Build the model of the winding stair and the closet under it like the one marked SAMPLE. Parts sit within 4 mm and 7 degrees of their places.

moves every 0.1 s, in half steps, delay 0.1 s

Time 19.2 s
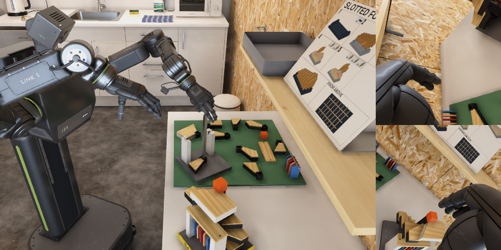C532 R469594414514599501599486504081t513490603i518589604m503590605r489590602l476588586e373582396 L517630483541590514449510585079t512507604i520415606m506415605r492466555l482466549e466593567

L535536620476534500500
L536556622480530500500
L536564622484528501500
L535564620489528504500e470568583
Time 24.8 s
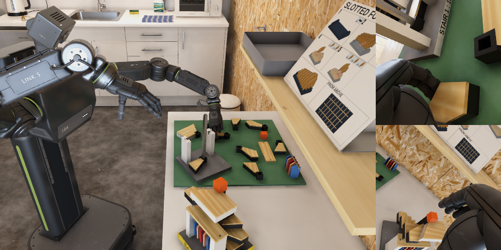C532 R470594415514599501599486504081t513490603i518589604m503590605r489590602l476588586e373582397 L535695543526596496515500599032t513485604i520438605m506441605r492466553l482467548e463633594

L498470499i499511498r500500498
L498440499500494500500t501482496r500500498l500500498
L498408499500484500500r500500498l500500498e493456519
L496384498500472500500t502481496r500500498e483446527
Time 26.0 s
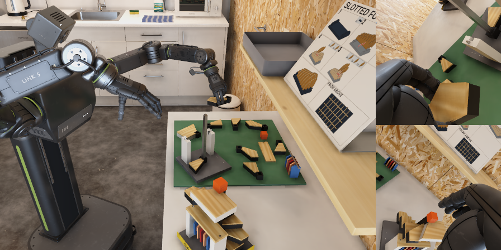C532 R469594415514599501599486504081t513490603i518589604m503590605r489590602l476588586e373582396 L534646542525596509467500594032t512485605i520439605m505443605r492465547l482466543e457614602

L477412432500450500500e508440464
L470432409500450500500t502478494r499499499e515442449
L464450388498450499500e520442434
L459464375498450499500e523442418
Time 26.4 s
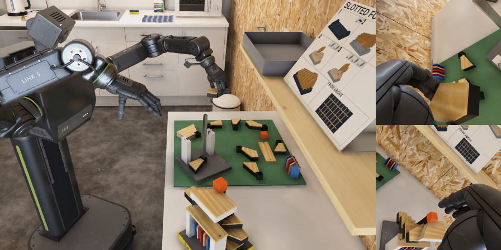C532 R469594415514599501599486504081t513490603i518589604m503590605r489590602l476588586e373582396 L531632531521597516442499581032t512485605i520439605m505443605r491465547l482465543e458605597

L458470368498452499500e523442403
L457472365498452499500e522440387
L455474364498452499500e517440373
L455476364500452500500e502430358
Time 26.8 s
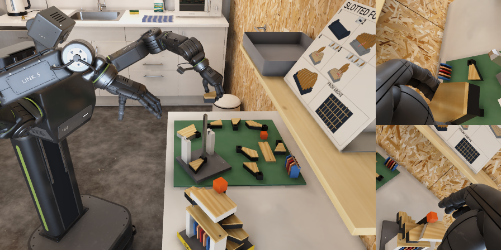C532 R470594415514599501599486504081t513490603i518589604m503590605r489590602l476588586e373582397 L525628510516597520422500563031t512485604i520439605m505442605r491464547l482465543e462595583

L455476364500452500500e485424343
L458482372500452500500e471432339
L463494386499452497500e466450345
L472514414499458497500e474478375
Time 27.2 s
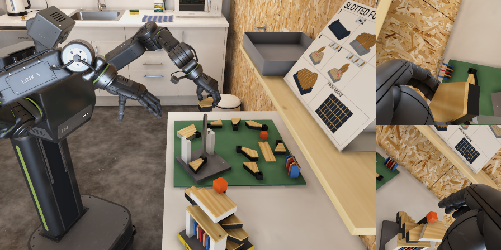C532 R469594415514599501599486504081t513490603i518589604m503590605r489590602l476588586e373582396 L519625488509597524408499540031t512485604i520439605m505442605r491464547l482465543e461583560

L483534450499470497500
L491540481
hold
L498514504498498499500
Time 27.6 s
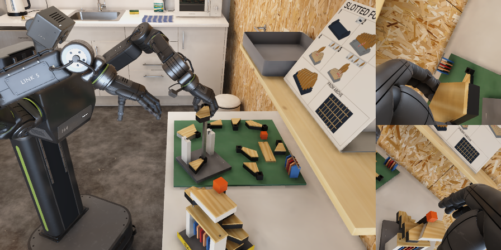C532 R469594414514599501599486504081t513490603i518589604m503590605r489590602l476588586e373582397 L516629479506596526403500524031t512485604i520439605m505442605r491464547l482465543e459581544

L498502504
hold
hold
hold
hold
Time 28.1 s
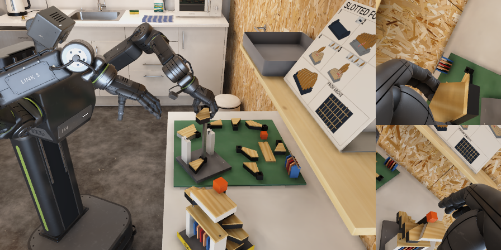C532 R469594415514599501599486504081t513490603i518589604m503590605r489590602l476588586e373582397 L516630480506597525403500523031t512485604i520439605m505442605r491464547l482465543e459581544

L498500504
L497500505
hold
hold
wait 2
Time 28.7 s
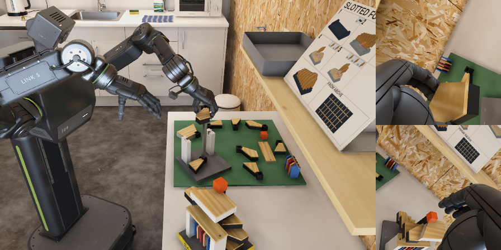C532 R469594415514599501599486504081t513490603i518589604m503590605r489590602l476588586e373582397 L516631480506597525403500523031t512485604i520439605m505442605r491464547l482465543e459581544

L500504504502500501500
L502512505504500502500
L500518504
L501522503
L499522502
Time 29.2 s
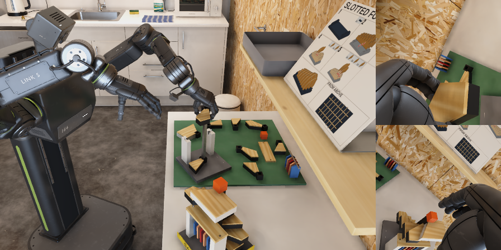C532 R469594415514599501599486504081t513490603i518589604m503590605r489590602l476588586e373582397 L516633480506596527403499523031t512485604i520439605m505442605r491464547l482465543e459582544

L498522504
L498514504
hold
hold
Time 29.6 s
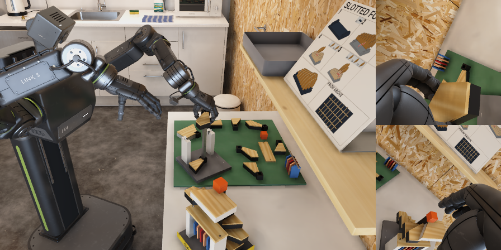C532 R469594415514599501599486504081t513490603i518589604m503590605r489590602l476588586e373582397 L516636480506596527403499523031t513485604i520439605m505442605r491464547l482465543e460583544

hold
L499514506498498499500
L499532506496496498500
L499556506e509514500
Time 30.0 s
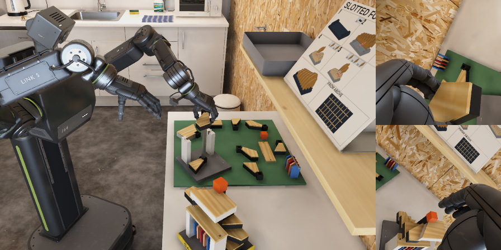C532 R469594414514599501599486504081t513490603i518589604m503590605r489590602l476588586e373582396 L516637480506596526403500523031t513484604i520439605m505443605r491464547l482465543e460583544

L499572506e513520495
L498584504e515526492
L497596501497500501500e518536489
L500592500t503484496i499509498m500508497l500499500e518536489
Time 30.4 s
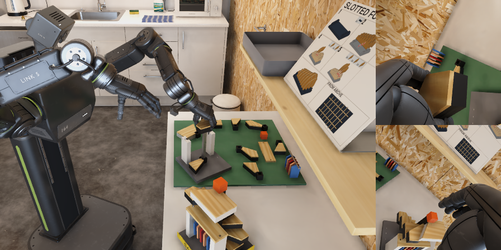C532 R469594415514599501599486504081t513490603i518589604m503590605r489590602l476588586e373582396 L516648481506596526402500522019t512478603i519444604m505447604r491464547l482465543e462586544

L498590499e518540489
L498588499e526554492
L498588499e527560495
L498588499
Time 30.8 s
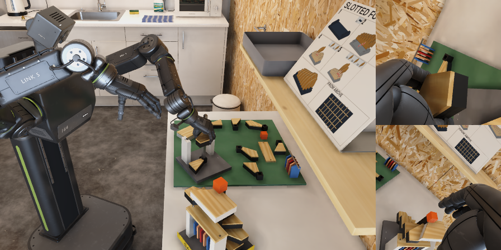C532 R469594415514599501599486504081t513490603i518589604m503590605r489590602l476588586e373582397 L516663481506597525402501522019t511478603i519445604m506448604r491464546l481465543e465592543

L498588499t504482495i500507499m499506498e523562493
L498584499e522566495
L498578499
L500562500
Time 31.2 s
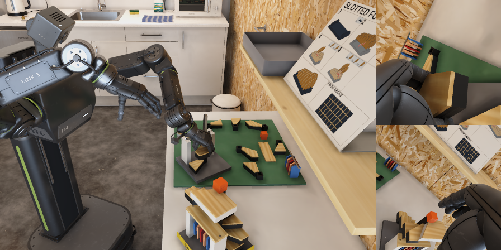C532 R469594415514599501599486504081t513490603i518589604m503590605r489590602l476588586e373582397 L516677481506597525402500522019t511478603i519444605m505448604r491464546l481464543e469602542

L500544500
L498524499500500500500i499509498m500507497
L497512501
Lt504489498i500506499m500504499r500499500
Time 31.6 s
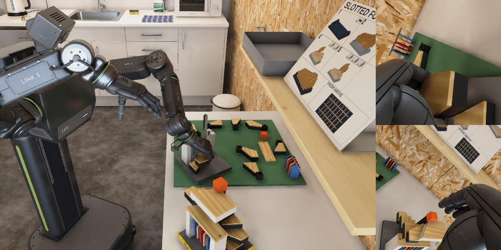C532 R469594415514599501599486504081t513490603i518589604m503590605r489590602l476588586e373582397 L516684481506597525402500522019t512478603i519444605m505449604r491464546l481464543e471608541

hold
Lm499504498
L499498502
L499500502t501494499i499503499m500502499
L499504502t499500500i499500500m501500500
L499506502t500501500i500499500m501499500
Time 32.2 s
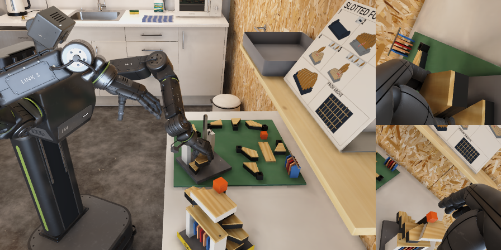C532 R469594415514599501599486504081t513490603i518589604m503590605r489590602l476588586e373582397 L516685481506597525402500522020t513478604i520444605m505448604r491464546l481464543e471608541

Lt500502500i500499500m500498500
Lt500502500i500498500m500498500
Lt500502500i500497500m500497500
Lt500508500i500492500m500487500r500502502l501502502
